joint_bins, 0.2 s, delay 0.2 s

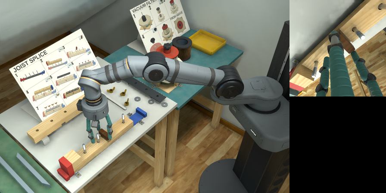R joints 17 0 65 45 -23 84 22, 690 -189 76, -1 2 -100, -90 -44 0, 67. Torso joints 709. Base. Camera 820 678 1107, -26 -68 -69, -93 36 -1

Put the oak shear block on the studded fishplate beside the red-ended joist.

128 128 130 127 128 128 128 115 128 128 128 128
